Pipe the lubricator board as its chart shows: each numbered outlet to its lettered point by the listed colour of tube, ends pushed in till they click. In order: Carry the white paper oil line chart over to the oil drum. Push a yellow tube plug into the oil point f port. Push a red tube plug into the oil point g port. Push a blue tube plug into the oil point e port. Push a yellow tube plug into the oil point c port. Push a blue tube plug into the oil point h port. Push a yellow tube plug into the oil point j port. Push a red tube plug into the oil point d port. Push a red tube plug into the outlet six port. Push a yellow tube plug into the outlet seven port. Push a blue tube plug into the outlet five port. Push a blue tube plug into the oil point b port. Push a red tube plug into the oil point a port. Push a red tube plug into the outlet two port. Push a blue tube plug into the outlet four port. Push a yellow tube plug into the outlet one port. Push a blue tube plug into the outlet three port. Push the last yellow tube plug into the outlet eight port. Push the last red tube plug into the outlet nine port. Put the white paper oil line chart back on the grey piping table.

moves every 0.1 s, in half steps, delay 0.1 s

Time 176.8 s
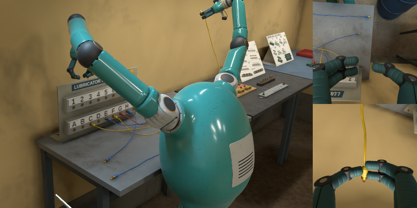C521 R574572792428552547454516413004t500488630i512508630m488510631e615598716 L429621619509599492435500424024t500522629i512480630m488480630e450580556

hold
hold
hold
hold
hold
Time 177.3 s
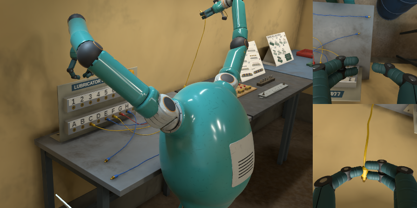C521 R574572792428552547454516413004t500488630i512508630m488510631e615598716 L429621619509599492435500424024t500522629i512480630m488480630e450580556

hold
hold
hold
R495544496495492490500
R488588492490484480500
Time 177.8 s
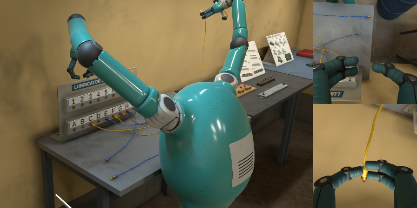C521 R574573792428552546455516412004t500488630i512508630m488510631e615598716 L429621619509599492435500424024t500522629i512480630m488480630e450580556

R481606488489484475500i500488493m500486492
R474602477488486477500t500517488i500487492m500484491e542530494
R465594466488488477500t500519486i500485491m500483489e539520489
R458586459488490479500t500520485i500485490e531514489
R448578454490492480500
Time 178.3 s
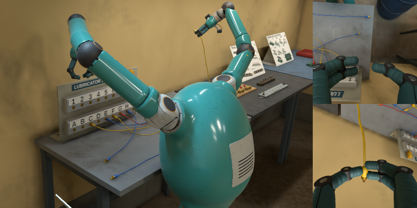C521 R566602784438573530471515406004t500488630i512508630m488510631e626607715 L429621619509599492435500424024t500522629i512480630m488480630e450580556

R441570448489496482500
R435560441490498484500
R432552438492502487500
R432552436492504487500
R432554436492504487500
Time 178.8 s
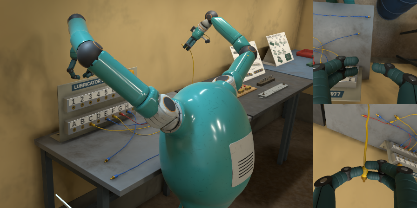C521 R550617770449582525473512405003t500488630i512508630m488510631e627609714 L429621619509599492435500424024t500522629i512480630m488480630e450580556

R435558439491504489500
R437562440490506491500t500518487i500486491
R441562443490508491500t500515490i500488493m500486492
R439566441490510491500e467508517
R442568444492510491500
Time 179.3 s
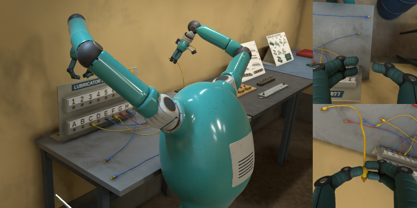C521 R531636753461590520466507406004t500488630i512508630m488510631e620611719 L429621619509599492435500424024t500522629i512480630m488480630e450580556

R444570444492510491500i500489493
R446574445492512493500
R448574447492512493500
R449576448492512493500
R449578450492514493500
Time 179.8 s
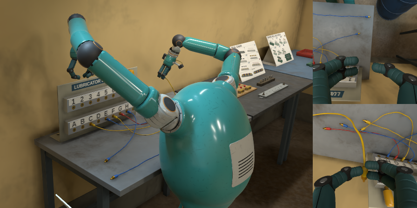C521 R516656738470594518456503410004t500488630i512508630m488510631e607617725 L429621619509599492435500424024t500522629i512480630m488480630e450580556

R448580454492514493500
R450580459493514496500e439528514
R450584465495516496500
R452588472495518496500i500488493
R454592481495518496500i500489493
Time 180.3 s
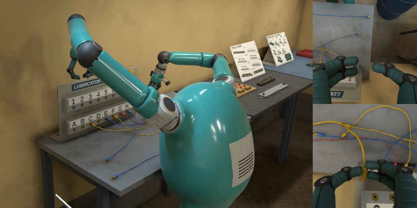C521 R503677728476596516445501417004t500488630i512508630m488510631e593624729 L429621619509599492435500424024t500522629i512480630m488480630e449580556

R457594490497518497500i500488493
R456594499499514497500t500517488i500487492m500484491
R460586508500510500500t500519486i500485491m500483489
R477554507500506500500t500520485i500484490m500482488
R493518502
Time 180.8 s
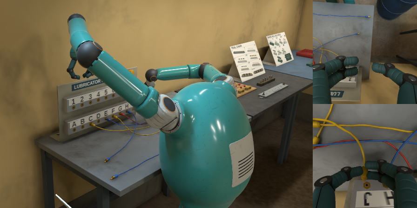C521 R492702728482597517433500425003t500488630i512508630m488510631e576639729 L429621619509599492435500424024t500522629i512480630m488480630e450580556

Rt500519486i500486491m500483489
Rt500515490i500488493m500486492
Ri500489493
hold
hold
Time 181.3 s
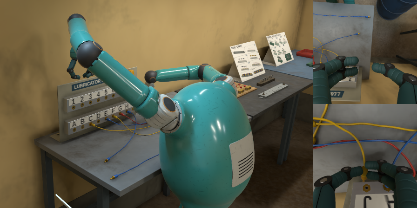C521 R492702728481597517433500425004t500488630i512508630m488510631e576639729 L429621619509599492435500424024t500522629i512480630m488480630e450580556

hold
hold
hold
hold
hold
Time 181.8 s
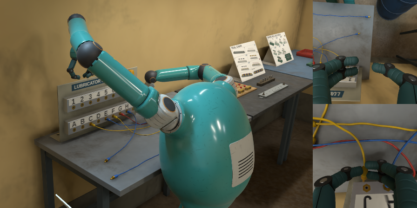C521 R492702728481597517433500425004t500488630i512508630m488510631e576639729 L429621619509599492435500424024t500522629i512480630m488480630e450580556

hold
hold
R488500511499490497500
R477502520497482497500
R474502521497486497500e477496495
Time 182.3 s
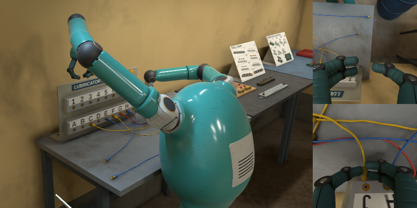C521 R489702730482597514439500421004t500488630i512508630m488510631e574640728 L429621619509599492435500424024t500522629i512480630m488480630e450580556

R479500519
R486498512500498500500
R491502510
R488500511
R486498512
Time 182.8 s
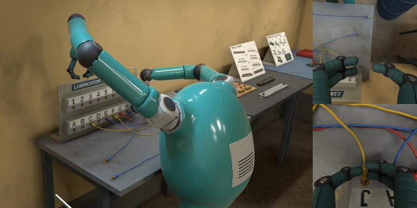C521 R485703733482598513441500419004t500488630i512508630m488510631e570639727 L429621619509599492435500424024t500522629i512480630m488480630e450580556

R489498509t500516489i500488493
Rt500517488i500486492m500484491
Rt500519486i500485490m500483489
Rt500520485i500484490m500482489
hold
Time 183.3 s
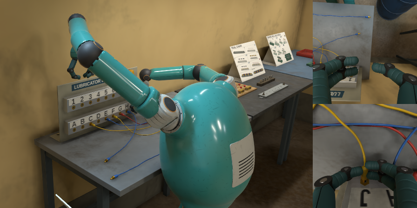C521 R485703733483598513441500419004t500488630i512508630m488510631e569640727 L430621618509599492435500424024t500522629i512480630m488480630e450580556

hold
R491498508
R500498500
R512498489
R532502472
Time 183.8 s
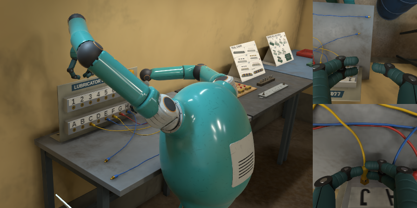C521 R485702733482597513441500419003t500488630i512508630m488510631e570639727 L429621619509599492435500424024t500522629i512480630m488480630e450580556

R546504462t500517488i500487492m500485491
R532502472t500515490i500489493m500486492
hold
hold
hold
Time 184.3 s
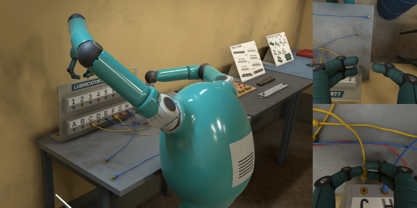C521 R492703727482597513441500419003t500488630i512508630m488510631e577639728 L429621619509599492435500424024t500522629i512480630m488480630e450580556

hold
R502498501
hold
R500500500
hold
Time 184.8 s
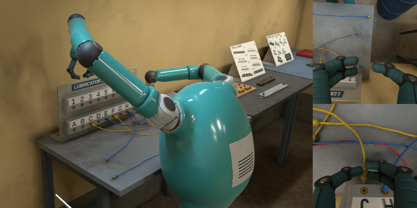C521 R492703727482597513441500419003t500488630i512508630m488510631e577639728 L429621619509599492435500424024t500522629i512480630m488480630e450580556

hold
R489498507
R476498517
R472498521
R477498520
R482498515
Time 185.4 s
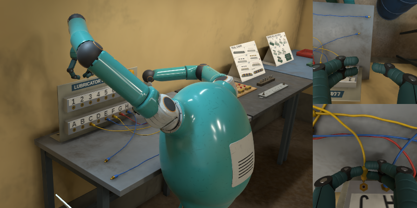C521 R488703730482598513441500419003t500488630i512508630m488510631e572640728 L429621619509599492435500424024t500522629i512480630m488480630e450580556

R488500511
R491500508
R491500508
R494500506
R497498503
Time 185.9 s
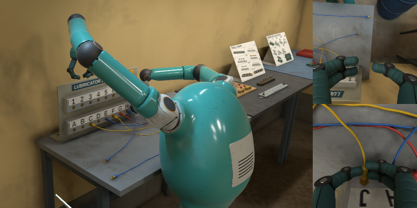C521 R485703733482598513441500419003t500488630i512508630m488510632e570640727 L429621619509599492435500424024t500522629i512480630m488480630e450580556

Rt500516489i500488493
Rt500518487i500486492m500484490
Rt500519486i500485491m500483489
Rt500520485i500484490m500482488
hold
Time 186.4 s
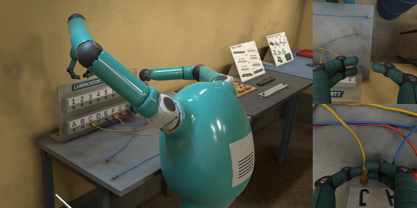C521 R485703733482598513441500419003t500488630i512508630m488510632e569640727 L429621619509599492435500424024t500522629i512480630m488480630e450580556

hold
hold
hold
hold
hold
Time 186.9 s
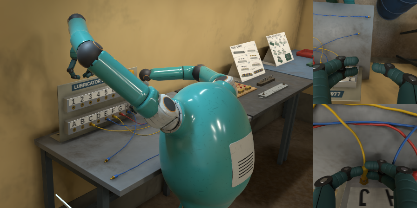C521 R485703733482598513441500419003t500489630i512508630m488510632e569640727 L429621619509599492435500424024t500522629i512480630m488480630e450580556

hold
hold
R493496508
R487494515
R482492517
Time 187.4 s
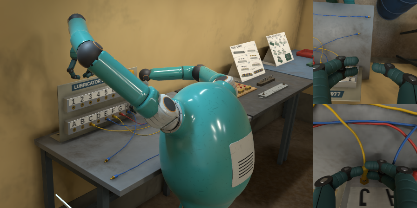C521 R484703734482598513441500419003t500489630i512508630m488510632e569640727 L429621618509599492435500424024t500522629i512480630m488480630e450580556

R482492517
R484492518
hold
hold
hold
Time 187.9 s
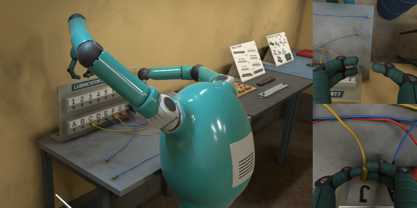C521 R483702735483598512441500419003t500489630i512508630m488510632e567640726 L430621618509599492435500424024t500522629i512480630m488480630e450580556

hold
hold
hold
hold
hold
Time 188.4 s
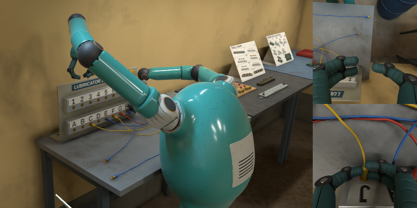C521 R483702735483598512441500419003t500489630i512508630m488510632e567640726 L430621618509599492435500424024t500522629i512480630m488480630e450580556

R496496505
R505496497
hold
R505498497
hold
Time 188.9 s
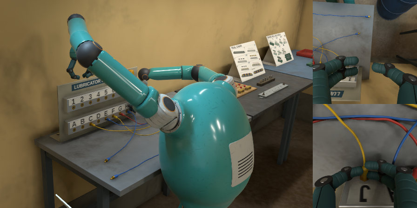C521 R483702735482598513441500419003t500489630i512508630m488510632e568640727 L429621619509599492435500424024t500522629i512480630m488480630e450580556

hold
hold
hold
R502498501m500481487
R499498504t500516488i500488492m500485490
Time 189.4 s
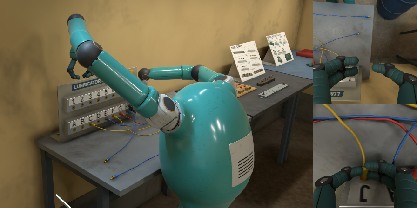C521 R483702735482598513441500419003t500489630i512508630m488510632e568640727 L429621619509599492435500424024t500522629i512480630m488480630e450580556

Rt500505494i500499497m500496495
Rt500494499i500508500m500506498
Rt500492500i500510501m500508499
Rt500491501i500510501m500508500
Rt500496500i500506500m500504500
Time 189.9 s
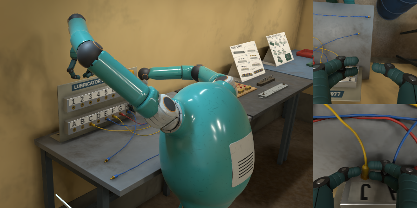C521 R483702735482598513441500419018t500482630i512517631m488517631e568640727 L429621619509599492435500424024t500522629i512480630m488480630e450580556

Rt500499500i500502500m500501500
hold
Ri500499500
hold
hold
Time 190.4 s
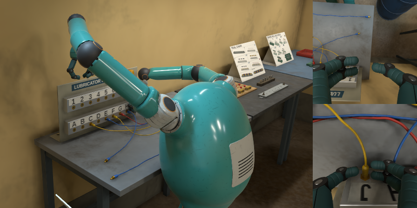C521 R483702735482598513441500419021t500480630i512518630m488518631e568640727 L429621619509599492435500424024t500522629i512480630m488480630e450580556

hold
hold
hold
hold
R498498499
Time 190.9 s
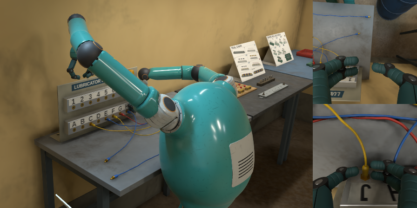C521 R483702735482598513441500419021t500480630i512518630m488518631e568640727 L429621619509599492435500424024t500522629i512480630m488480630e450580556

hold
Rt500499500i500501500m500501500
R511494491t500498500i500502500m500502500e510488503
R526482479500498500500
R543470465500486500500t500499500
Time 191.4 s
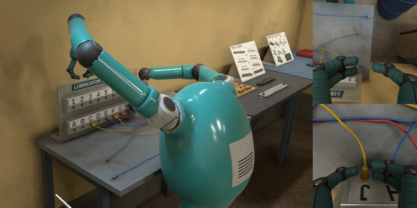C521 R484701734482598513441500419023t500479630i512519631m488519631e569639727 L429621619509599492435500424024t500522629i512480630m488480630e450580556

R557468453500470500500
R553478458500456500500
R539496470500448500500
R530506478498444499500
R533506477497444501500
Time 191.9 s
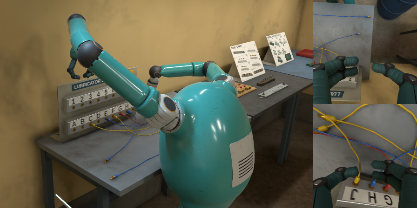C521 R496696724478597507474501404024t500479630i512520631m488520631e582635729 L429621619509599492435500424024t500522629i512480630m488480630e450580556

R541506471499444502500
R547506465500446500500
R554508456500444500500e547488498
R561508452497444501500e552484496
R568506446497446501500
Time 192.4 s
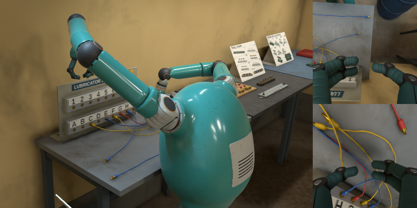C521 R511698712477597493532500405024t500479630i512520631m488520631e597633729 L429621619509599492435500424024t500522629i512480630m488480630e450580556

R574508440497444501500
R574520440498446499500
R568536444500454500500
R549534459500468500500
R520516483498486499500
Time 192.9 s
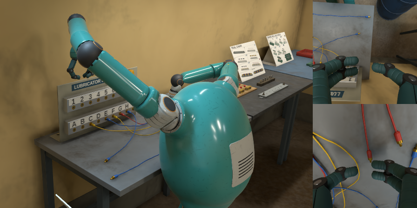C521 R528704698482597484568501427025t500479630i512520631m488520631e608632727 L429621619509599492435500424024t500522629i512480630m488480630e450580556

hold
hold
R498504499500500500500
R495530503500494500500
R492556506500488500500
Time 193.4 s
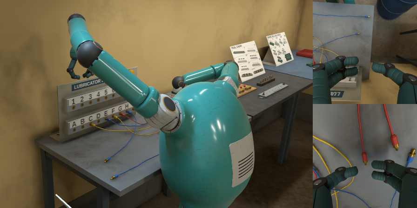C521 R529706697483597483571500430025t500479630i512520631m488520631e609632727 L429621619509599492435500424024t500522629i512480630m488480630e450580556

R494554504
R497538501
R500524500
R500518500
hold
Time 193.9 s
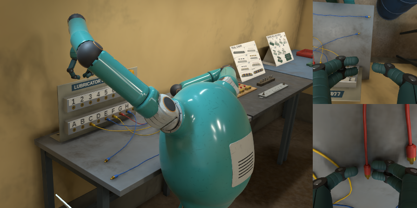C521 R528717698484597482574500433024t500479630i512520629m488520631e606639727 L429621619509599492435500424024t500522629i512480630m488480630e450580556

R499508502
Ri500501503
hold
Rt500505500i500498503m500496500
Rm500495500
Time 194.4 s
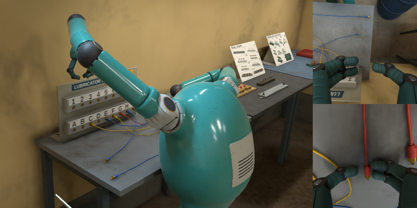C521 R528717698484597482574500433023t500480629i512519628m488519631e606640727 L429621618509599492435500424024t500522629i512480630m488480630e450580556

R498506499i500497502m500495500
Rt500503500i500497502m500495500
R497506501m500495500
R497506501t500503500i500498503m500495500
Rt500503500i500498503m500495500
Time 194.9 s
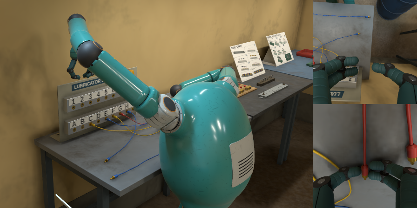C521 R528718697484597482574500433011t500485629i512515628m488512631e606640728 L429621618509599492435500424024t500522629i512480630m488480630e450580556

Rt500499501i500498503m500499500
Rt500498500i500498502
Ri500497502m500501499
hold
hold
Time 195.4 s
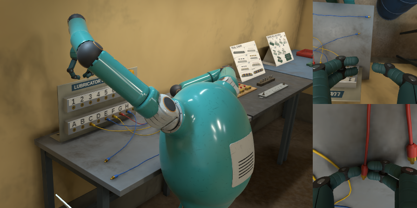C521 R528717697484597482574500433010t500484629i512512628m488511630e606640728 L429621618509599492435500424024t500522629i512480630m488480630e450580556

Ri500498502
Rt500501500i500502502
Rt500508496i500497500m500494497
Rt500515492i500492497m500489494
Rt500518488i500487494m500485491
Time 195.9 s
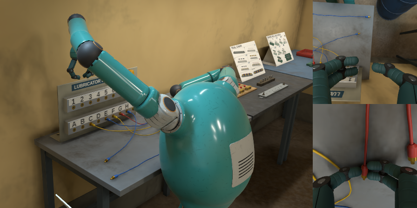C521 R528718697484597482574500433007t500487628i512512628m488510630e606640728 L429621618509599492435500424024t500522629i512480630m488480630e450580556

hold
Ri500486494m500484491
hold
hold
Rt500517488
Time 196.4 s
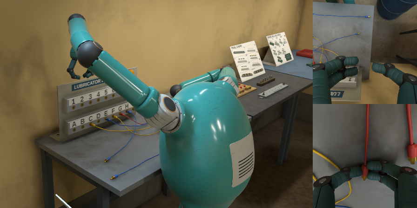C521 R528718697484597482574500433006t500488628i512511628m488510630e606640728 L429621618509599492435500424024t500522629i512480630m488480630e450580556

hold
hold
hold
hold
R494482500499502502500
R485454500500506500500e495472503
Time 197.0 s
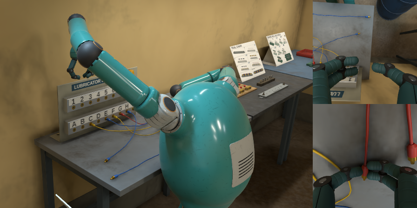C521 R528718697484597482574500433006t500488629i512511628m488510630e606640728 L429621618509599492435500424024t500522629i512480630m488480630e450580556

R468424494500518500500m500485491
R450410484500530500500t500514491i500489495m500487493
R435410479500538500500t500513492i500490496m500488494
R425420480500544500500
R416428479500550500500i500490495
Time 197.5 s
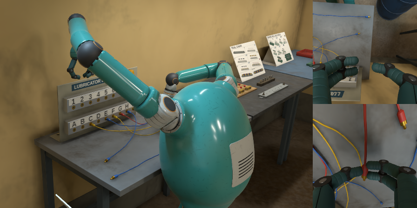C521 R517698695480597486558500419005t500488629i512511629m488510631e598633729 L430621618509599492435500424024t500522629i512480630m488480630e450580556

R411436476500552500500
R404448471500556500500
R400462470500560500500t500514491m500487493e384484482
R396482471500562500500e381486470
R398500471500562500500
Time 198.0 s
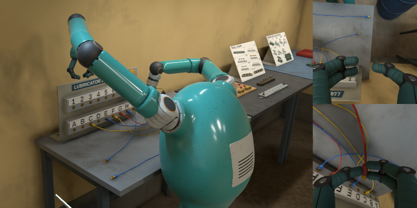C521 R489681687475597499505500400005t500488629i512511630m488510631e564629725 L429621619509599492435500424024t500522629i512480630m488480630e450580556

R396518471502562501500t500515490i500489494
R400538472502560501500t500517489i500487493m500485491
R401552475501556503500t500518487i500486492m500484490
R406564478501552503500t500519486i500485491m500483489
R413572489501546503500
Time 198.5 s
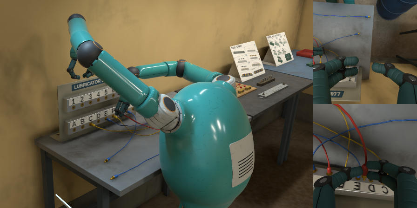C521 R461690680479597512451500413005t500488629i512511630m488510631e535635709 L429621619509599492435500424024t500522629i512480630m488480630e450580556

R424574501501536503500
R456548505501518503500
R487518502499506502500
Rt500518487i500486492m500484490
R501502503499500502500t500515490i500488494m500486492
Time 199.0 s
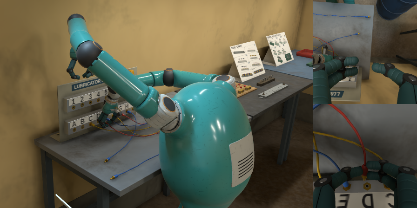C521 R448702679482597517433501426005t500488629i512511630m488510631e527641701 L429621619509599492435500424024t500522629i512480630m488480630e450580556

Rt500514491i500489495m500487493
R500502500i500489494
hold
hold
hold
